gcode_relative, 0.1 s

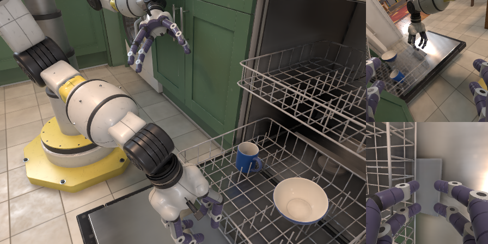R 686 -491 55, 36 12 -93, -68 -65 -35, 31, tips 29 -28 234, 29 28 235, -29 28 235, -29 -27 234. L 435 56 350, 25 -86 -46, -92 -6 -39, 202, tips 29 117 235, 29 -117 234, -29 -117 234, -29 117 234. Camera 713 -929 736, -14 80 -58, 98 17 -1

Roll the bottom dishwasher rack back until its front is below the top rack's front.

T1 G91 G1 X11.0 Y9.5 Z0.0 A0.0 B0.0 C0.0 S31.5
T1 M100 (ring) 0.0 -1.5 -0.4
T2 G91 G1 X0.0 Y-0.1 Z0.0
